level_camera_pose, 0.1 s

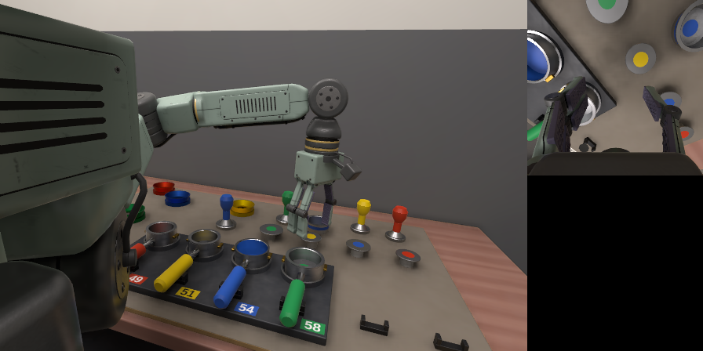R 115 244 533, 0 100 -1, 78 1 62, 76. Base. Camera 336, 2 27 96, 100 -6 0
R529561383500600499578501562076 B500500500

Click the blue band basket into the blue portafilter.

R533561397500600500578500562076
